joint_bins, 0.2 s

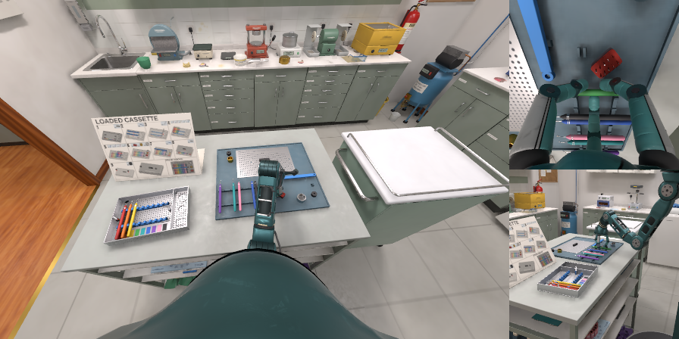R joints 5 20 108 -9 -89 -168, 521 -59 31, 0 0 -100, -94 35 0, 22, tips 0 -19 153, 16 10 152, -16 9 152. Torso joints 664. Base. Camera 106 2 693, 63 2 -78, 3 -100 0

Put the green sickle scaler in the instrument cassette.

128 128 128 128 128 128 34 128 128 128 128 128 128 130 127 128 128 128 128 128
